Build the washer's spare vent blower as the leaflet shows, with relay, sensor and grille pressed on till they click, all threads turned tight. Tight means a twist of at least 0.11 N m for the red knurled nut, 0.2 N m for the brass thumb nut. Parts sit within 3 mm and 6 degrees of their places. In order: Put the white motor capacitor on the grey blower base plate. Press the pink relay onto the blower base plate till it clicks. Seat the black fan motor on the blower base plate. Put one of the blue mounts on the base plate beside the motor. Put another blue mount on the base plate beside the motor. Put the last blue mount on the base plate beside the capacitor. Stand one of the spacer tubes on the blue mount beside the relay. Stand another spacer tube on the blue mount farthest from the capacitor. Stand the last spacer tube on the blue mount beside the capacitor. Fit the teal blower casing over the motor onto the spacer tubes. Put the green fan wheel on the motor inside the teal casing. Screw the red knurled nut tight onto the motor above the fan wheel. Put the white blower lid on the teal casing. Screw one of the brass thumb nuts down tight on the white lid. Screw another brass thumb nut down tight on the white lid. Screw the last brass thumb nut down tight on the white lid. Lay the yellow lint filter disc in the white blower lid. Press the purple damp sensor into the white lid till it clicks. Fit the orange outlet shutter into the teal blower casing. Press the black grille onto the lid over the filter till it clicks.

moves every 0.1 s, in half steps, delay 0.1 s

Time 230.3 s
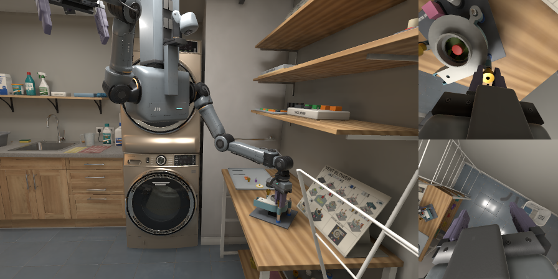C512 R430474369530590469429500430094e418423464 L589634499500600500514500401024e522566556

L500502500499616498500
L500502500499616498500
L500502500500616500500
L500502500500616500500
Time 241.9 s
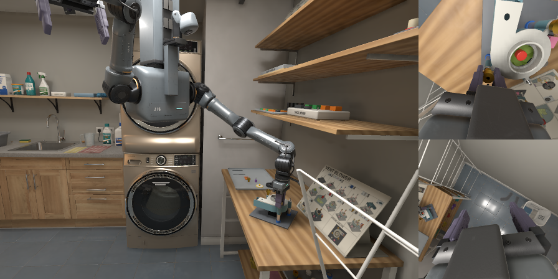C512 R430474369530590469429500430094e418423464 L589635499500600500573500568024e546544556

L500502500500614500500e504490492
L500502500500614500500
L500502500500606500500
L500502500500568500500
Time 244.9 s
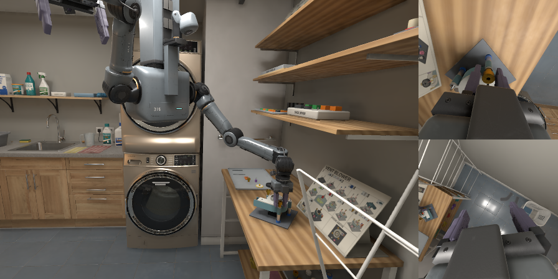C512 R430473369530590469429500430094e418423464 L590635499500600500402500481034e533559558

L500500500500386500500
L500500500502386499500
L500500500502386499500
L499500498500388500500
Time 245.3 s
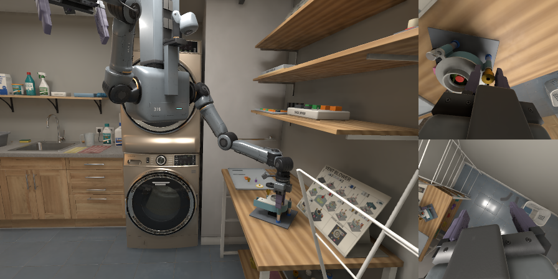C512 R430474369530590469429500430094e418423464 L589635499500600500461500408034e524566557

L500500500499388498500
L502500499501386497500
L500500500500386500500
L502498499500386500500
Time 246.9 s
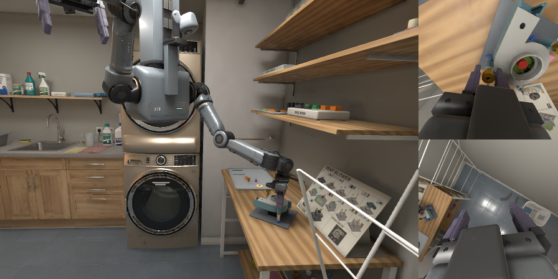C512 R430474369530590469429500430094e419423464 L589635499499600500541501591034e519559539

hold
L502500499502502499465
hold
L500500500500502500500
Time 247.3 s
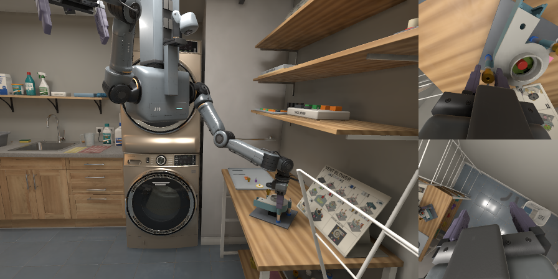C512 R430474369530590469429500430094e418423464 L589635499500600500541500591034e519559539

L498500501500512500500
L500500500500552500500
L500500500500592500500e491528534
L500500500500610500500
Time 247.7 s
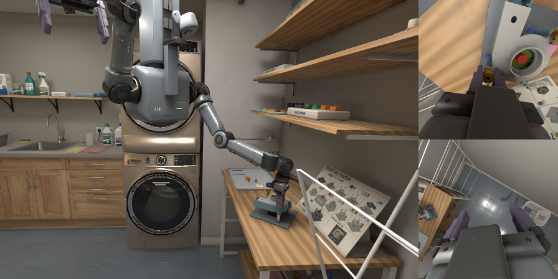C512 R430474369530590469429500430094e418423464 L590635499500600500564500577025e519560540

L500500500500614500500
L500500500500614500500
L500500500500614500500
L500500500500614500500
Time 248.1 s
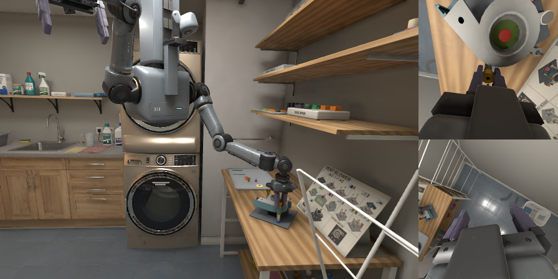C512 R430474369530590469429500430094e418423464 L589635499500600500600500503025e518565548

L501500502500616500500
L501500502500616500500
L501500502500614500500
L503500501500614500500
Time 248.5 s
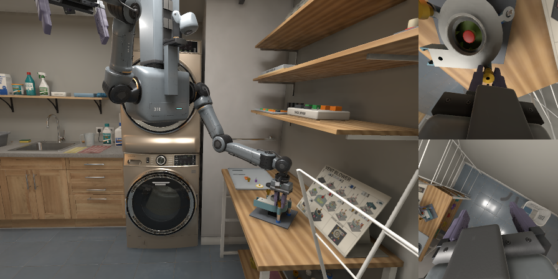C512 R430474369530590469429500430094e418423464 L589635499500600500568500426025e518567553

L503500501500616500500
L503500501500616500500e523492513
L502500499500614500500
L502500499500614500500
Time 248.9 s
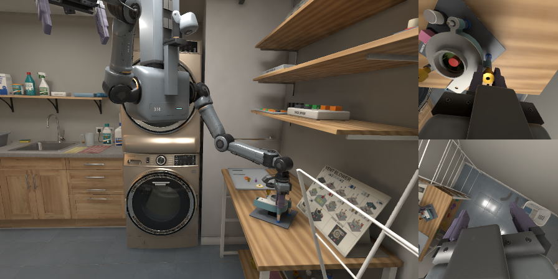C512 R430474369530590469429500430094e418423464 L589635499500600500488500401025e521567556

L503500498499614498500
L503500498499614498500
L503500498500616500500
L502500496500616500500
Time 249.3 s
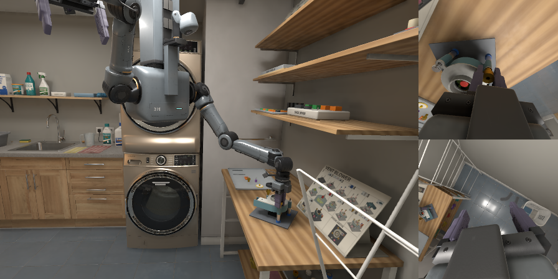C512 R430474369530590469429500430094e418423464 L589635500500600500417500444025e526564557

L502500496499614498500
L501500497499614498500
L501500497500616500500
L501500497500616500500
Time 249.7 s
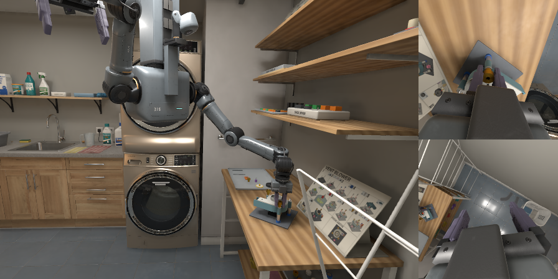C512 R430474369530590469429500430094e418423464 L589635500500600500404500527025e535558558

L501500497500610500500
L501500497500582500500
L499500498500552500500
L499500498500540500500
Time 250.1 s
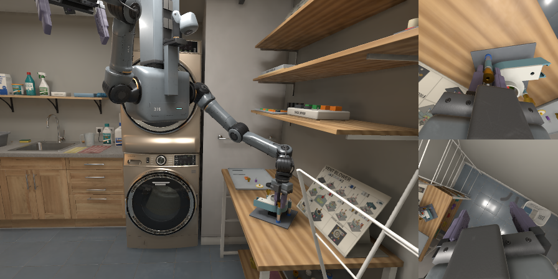C512 R430474369530590469429500430094e418423464 L590635500500600500444500583025e541552558

L499500498500538500500
L499500498500538500500
L499500498500542500500
L499500498500568500500
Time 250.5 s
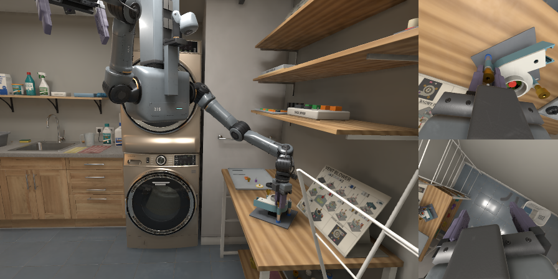C512 R430474369530590469429500430094e418423464 L590635499500600500470500595025e542550557

L499500498500598500500
L499500498500610500500
L499500498500612500500
L499500498500614500500
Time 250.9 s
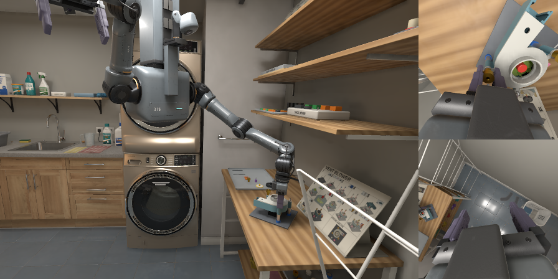C512 R430474369530590469429500430094e418423464 L590635499500600500541500591025e545546556

L499500498500614500500
L500500500500614500500
L500502500500614500500
L500502500500614500500
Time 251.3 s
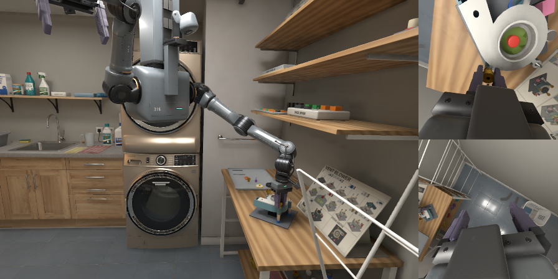C512 R430474369530590469429500430094e418423464 L589635499500600500596500528025e547542555

L500502500500604500500
L500502500500564500500
L500500500500522500500
L500500500500504500500
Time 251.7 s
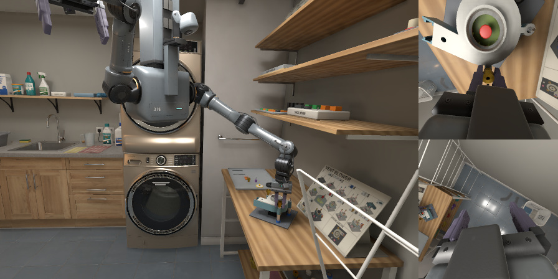C512 R430474369530590469429500430094e418423464 L589635499500600500595500468025e549539554

hold
L500500500500500500510
L500500500500498500509
hold
L500500500500498500500
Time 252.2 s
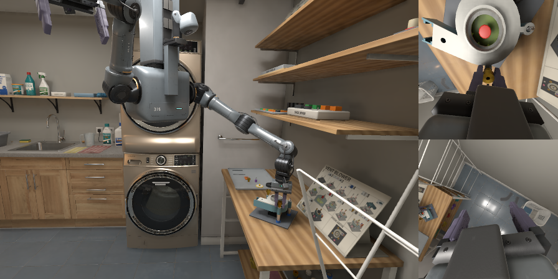C512 R430474369530590469429500430094e418423464 L589635499500600500595500468026e549539554

L500500500500488500500
L500500500500450500500e492512503
L500502500500410500500
L498502501500392500500
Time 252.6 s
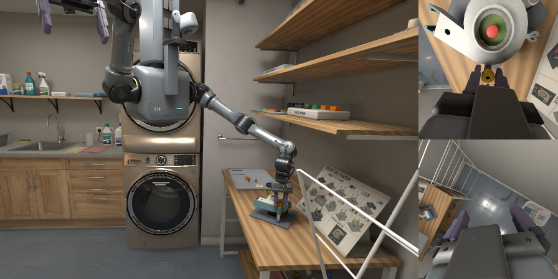C512 R430473369530590469429500430094e418423464 L589635499500600500600500493034e548540554

L502500499500388500500
L503500501500388500500
L500500500500388500500
L500500500500388500500
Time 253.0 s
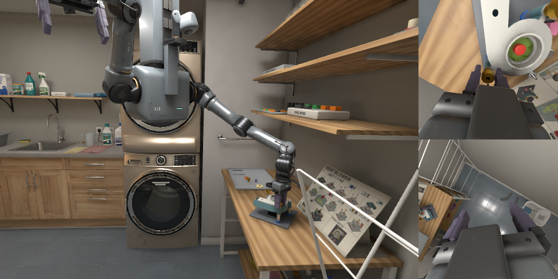C512 R430474369530590469429500430094e419423464 L590635499500600500571500570034e546543555

L500500500500388500500
L500500500500388500500e486524507
L500500500500388500500
L500502500500388500500
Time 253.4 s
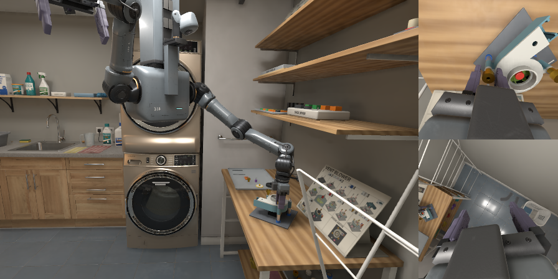C512 R430474369530590469429500430094e419423464 L589635499500600500494500600034e544547557

L500500500500388500500
L498500501500388500500
L500500500500388500500e473530503
L499500498500388500500
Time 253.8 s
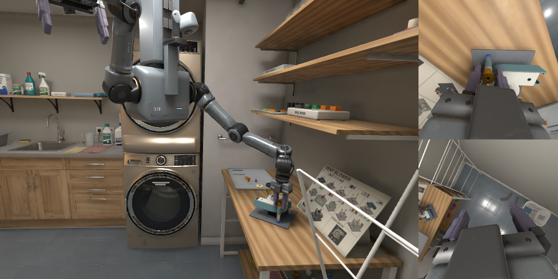C512 R430474369530590469429500430094e419423464 L590635499500600499421500561034e540552558

L500502500500390500500
L500500500500390500500
L500500500500388500500
L500502500500388500500
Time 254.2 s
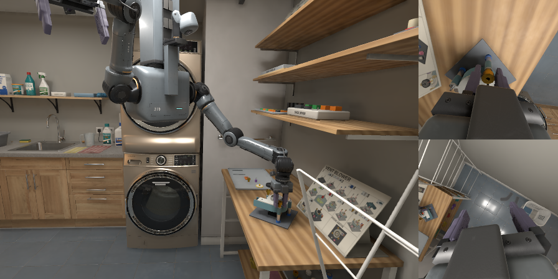C512 R430474369530590469429500430094e418423464 L589635499500600499402500481034e533559558

L500500500500390500500
L500500500500390500500
L500500500502388499500
L500500500502388499500
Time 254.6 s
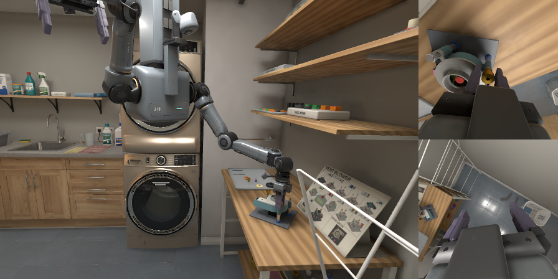C512 R430474369530590469429500430094e418423464 L589635499500600500449500414034e526564557

L500500500500388500500
L500500500500390500500
L502500499500390500500
L500500500502388499500
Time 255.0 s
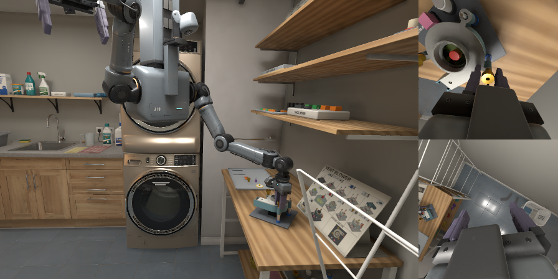C512 R430474369530590469429500430094e419423464 L589635499499600500531500405034e520567555

L500500500502388499500
L499500498499390498500
L500500500500390500500
L501500502502388499500
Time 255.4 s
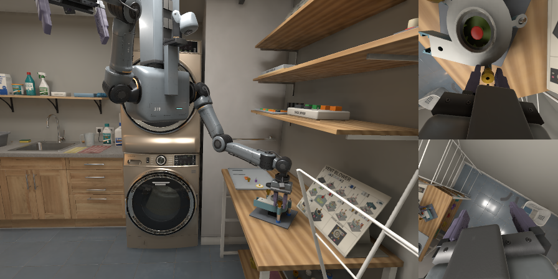C512 R430474369530590469429500430094e419423464 L589635499500600499592500461034e517567552

L502500499502388499500
L500500500500390500500e502486475
L500500500500390500500
L500500500500390500500
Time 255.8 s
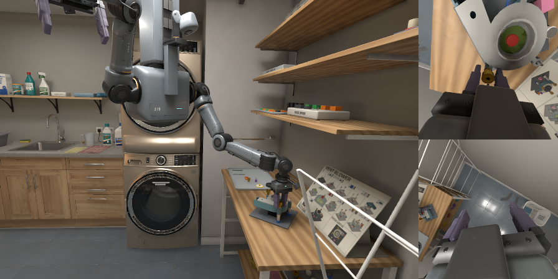C512 R430474369530590469429500430094e419423464 L589635499500600499590501543034e517564547

L502500499502388499500
L500500500503388501500e509472466
L500498500501398502500
L498500501500436500500
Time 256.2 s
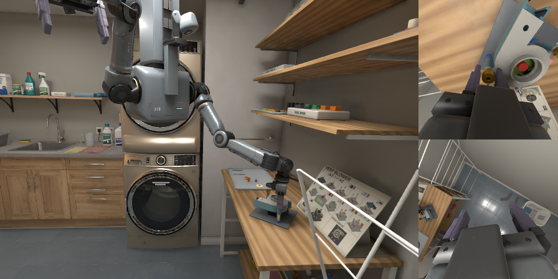C512 R430474369530590469429500430094e419423464 L589635499500600500527500596034e519559539

hold
hold
hold
L500500500500502500466
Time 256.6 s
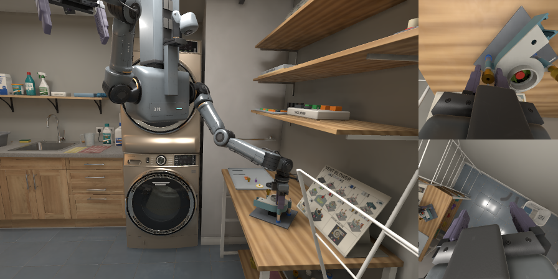C512 R430474369530590469429500430094e418423464 L589635499500600500509500600034e519557536

L500500500
L500500500500502500500
L500500500500512500500
L500500500500552500500
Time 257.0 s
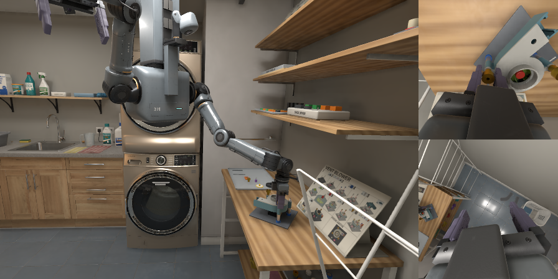C512 R430474369530590469429500430094e418423464 L589635499500600500511500599025e519557537

L502500499500592500500
L502500499500612500500e495528539
L502500499500616500500
L502500499500616500500
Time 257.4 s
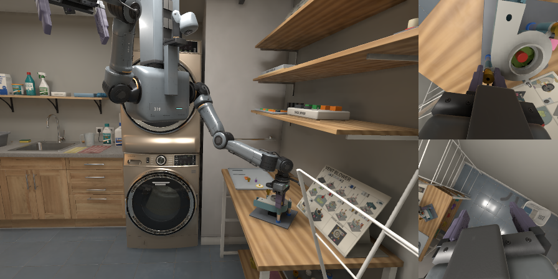C512 R430474369530590469429500430094e418423464 L589635499500600500571500570025e518561542

L502500499500612500500
L500500500500584500500
L500500500500554500500
L500500500500488500500
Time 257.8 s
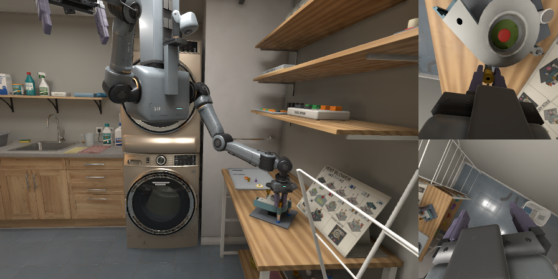C512 R430474369530590469429500430094e419423464 L589635499500600500600500507025e518565548

hold
hold
hold
hold
L500500500500530500500
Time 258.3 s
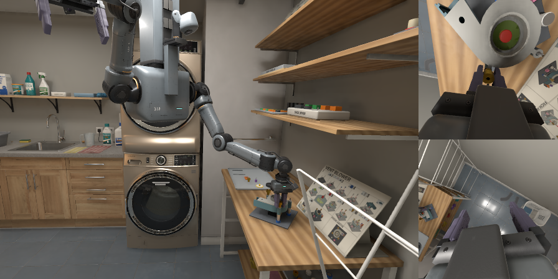C512 R430474369530590469429500430094e419423464 L589635499500600500599500516024e518565548

L500500500500562500500
L500500500500576500500
L500500500500580500500
L500500500500580500500
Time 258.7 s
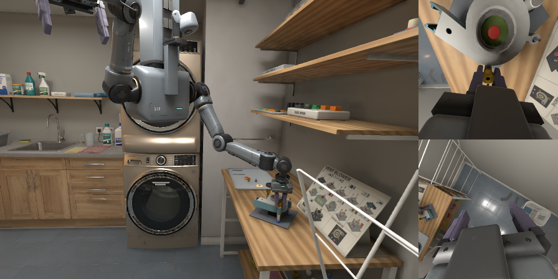C512 R430474369530590469429500430094e419423464 L589635499500600501596500473025e518566551

L500500500500574500500
L500500500500548500500
hold
hold
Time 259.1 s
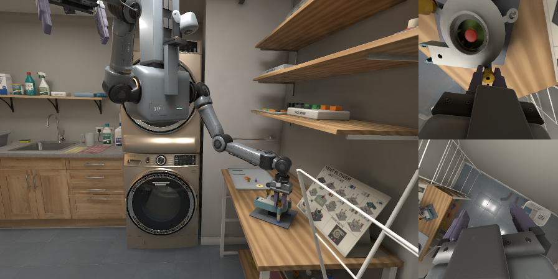C512 R430474369530590469429500430094e419423464 L589635499501600501577500437025e518567553

L503500501500528500500
L503500501500556500500
L503500501500566500500
L502500499500564500500
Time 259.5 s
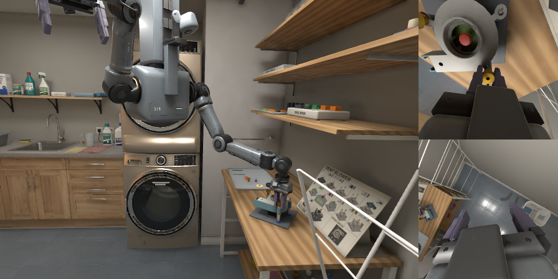C512 R430474369530590469429500430094e419423464 L589635499501600500563500422025e518567554

L499500498500542500500
hold
hold
L500500500501502502510
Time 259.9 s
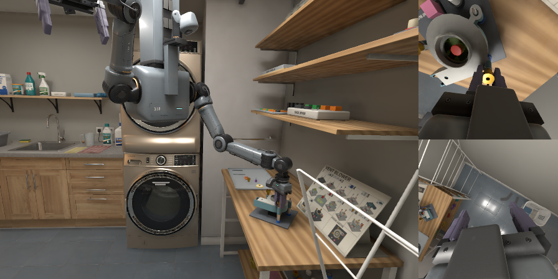C512 R430474369530590469429500430094e419423464 L589635499501600500537500407025e519567555

L500500500501502502508
L502500499500500500500
hold
hold
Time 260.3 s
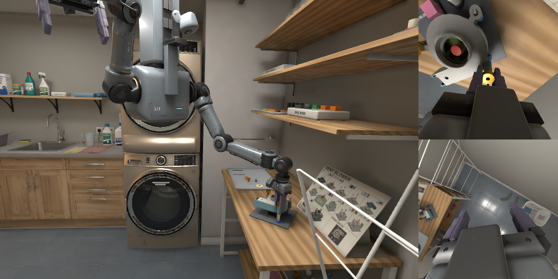C512 R430474369530590469429500430094e419423464 L589635499500600501536500407025e519567555

L500500500
L498496501
L498478501
L500456507
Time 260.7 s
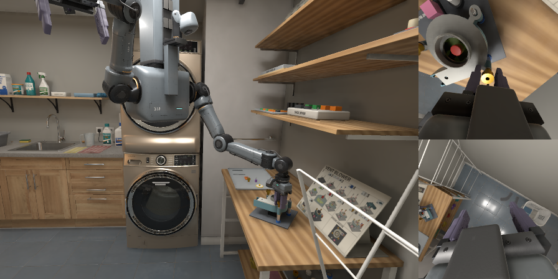C512 R430474369530590469429500430094e419423464 L589635499501600501536500407033e519567555

L498434533
L492430565501498502500
L489462600501496502500
L487498623500494500500
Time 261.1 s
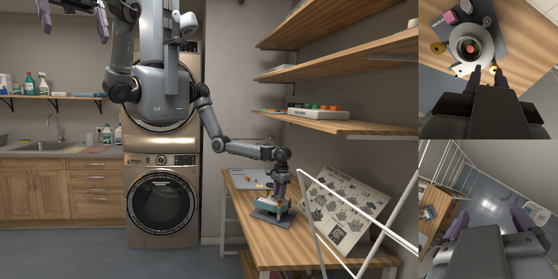C512 R430473369530590469429500430094e419423464 L589622506501600500537500407033e515571559

L483518635500494500500
L484522632501494502500
L486522631501494502500
L486522631500494500500
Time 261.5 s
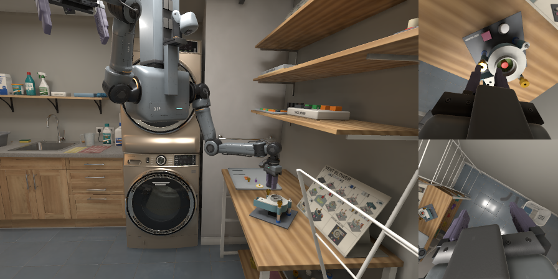C512 R430474369530590469429500430094e419423464 L586624534500600500541500409033e504578572

L484522632500494500500e455512527
L486522631501492502500
L486522631501492502500
L487522633502494499500
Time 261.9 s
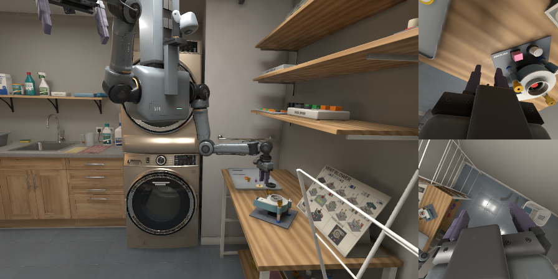C512 R430473369530590469429500430094e419423464 L583629563500600500545500411033e494581578

L486522631502494499500
L486520631500494500500
L486520631501494502500
L486520631503492501500
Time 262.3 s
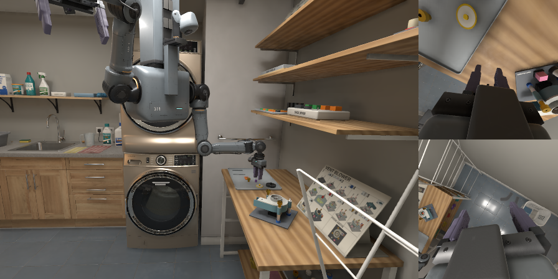C512 R430474369530590469429500430094e419423464 L580633592500600499549499413033e490581582

L486520631502492499500
L486522629500494500500
L488524620
L491528606502498499500
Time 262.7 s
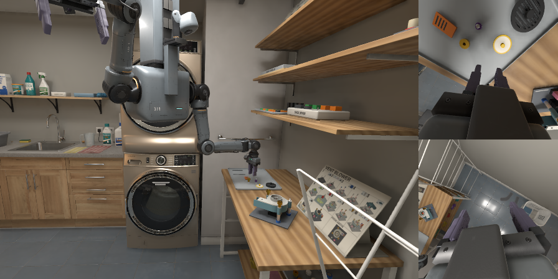C512 R430474369530590469429500430094e419423464 L577638621500600499554500416033e494581588

L493536569
L496538531
L498524508
L500508500
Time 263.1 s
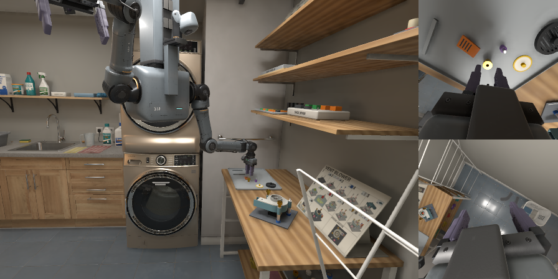C512 R430474369530590469429500430094e419423464 L575645637500600500555500416033e497580594

hold
hold
L500500500500498500504
hold
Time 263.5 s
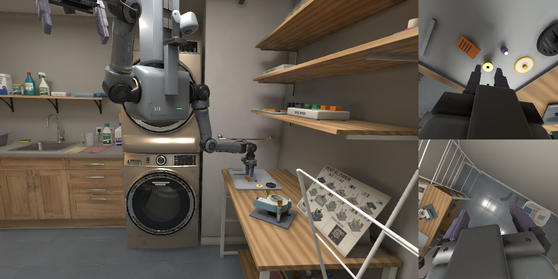C512 R430474369530590469429500430094e419423464 L575647637500600500555500416033e497580595

hold
hold
hold
hold
L500512500
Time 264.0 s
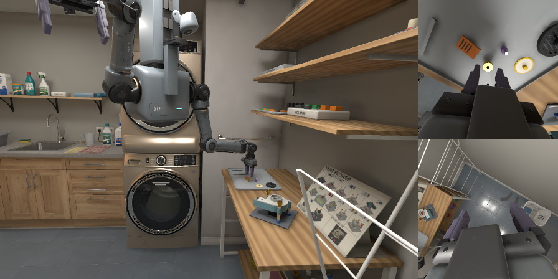C512 R430474369530590469429500430094e419423464 L575647637500600500556500417037e497580595

L500526500
L498538501
L500544500
L500538500
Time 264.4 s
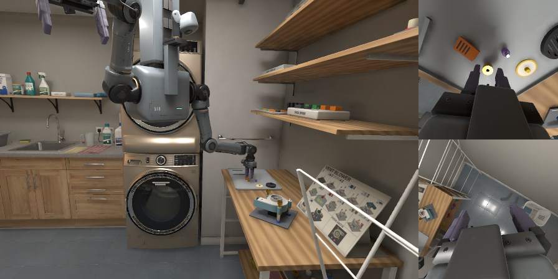C512 R430474369530590469429500430094e419423464 L575652637500600500555500417037e497579596

L500526500
L500512500
hold
hold
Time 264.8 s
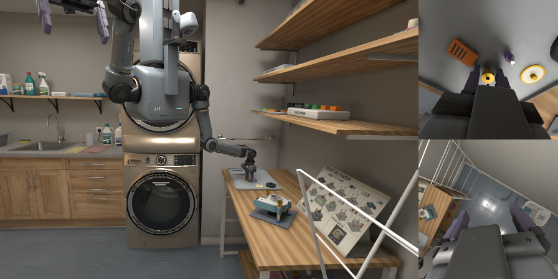C512 R430474369530590469429500430094e419423464 L575658637500600500556500417037e498579598

L500500500500500500463
hold
hold
hold
hold
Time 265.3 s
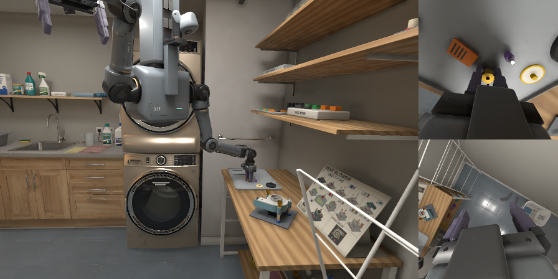C512 R430474369530590469429500430094e419423464 L575658637500600500556500417025e498579598

hold
L500488500
L501468497
L507456478500496500500
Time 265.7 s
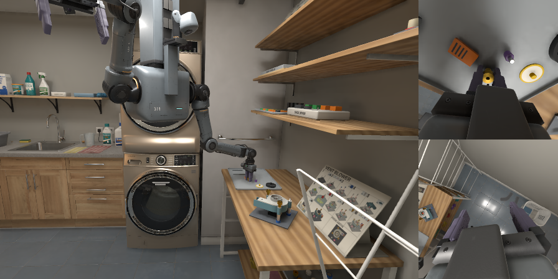C512 R430474369530590469429500430094e419423464 L575656637500600500556500417025e498579597

L516456444498488501500
L524464413499472503500
L531472391501450502500
L536476380500432500500
